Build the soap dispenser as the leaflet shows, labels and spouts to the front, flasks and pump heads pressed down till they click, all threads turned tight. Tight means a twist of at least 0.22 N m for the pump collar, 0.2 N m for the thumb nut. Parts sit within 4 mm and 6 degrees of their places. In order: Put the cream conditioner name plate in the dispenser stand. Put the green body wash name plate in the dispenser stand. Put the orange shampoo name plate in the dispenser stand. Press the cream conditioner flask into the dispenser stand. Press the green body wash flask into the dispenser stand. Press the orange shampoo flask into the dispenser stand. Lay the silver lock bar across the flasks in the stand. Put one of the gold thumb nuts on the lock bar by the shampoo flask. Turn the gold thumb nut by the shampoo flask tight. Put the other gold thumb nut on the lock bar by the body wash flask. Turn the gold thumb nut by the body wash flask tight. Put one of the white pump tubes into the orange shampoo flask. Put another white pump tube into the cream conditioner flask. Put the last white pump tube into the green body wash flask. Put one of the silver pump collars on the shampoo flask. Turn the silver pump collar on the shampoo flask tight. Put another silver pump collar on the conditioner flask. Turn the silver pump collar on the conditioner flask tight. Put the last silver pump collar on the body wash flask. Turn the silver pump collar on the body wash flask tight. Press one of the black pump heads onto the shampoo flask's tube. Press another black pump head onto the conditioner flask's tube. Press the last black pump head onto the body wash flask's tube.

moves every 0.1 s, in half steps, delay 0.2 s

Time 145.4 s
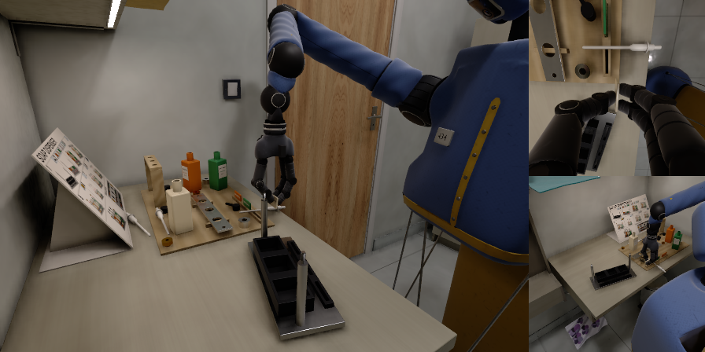C518 R510574434500600497591501542000t500489675i515510678m485510678e518444534

R542496391502512495500e470496393
R528502387502512495500e471502386
R518508386502512495500e474508383
R509514386503512496500
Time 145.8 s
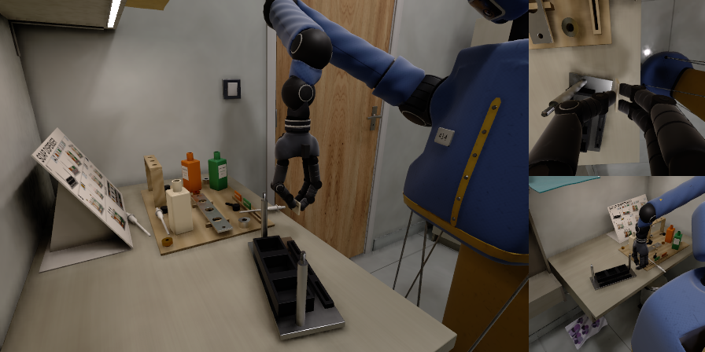C518 R521572412502600498594499534000t500489675i515510678m485510678e512441510

R503522396502510499500
R501530409502506499500
R499532439500504500500e487526437
R499530469
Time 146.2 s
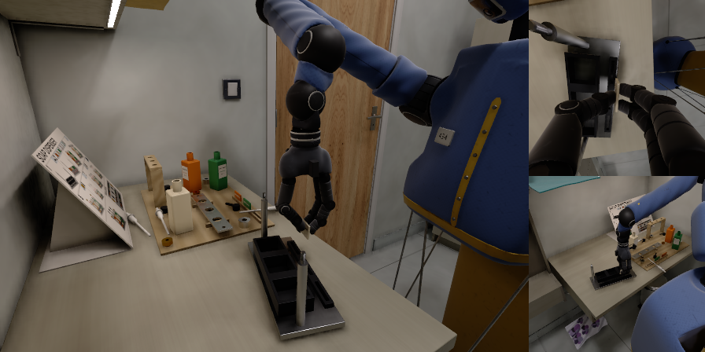C518 R522576389505600501597495526000t500489675i515510678m485510678e507446486

R502524490
R503518496
R501510497
hold
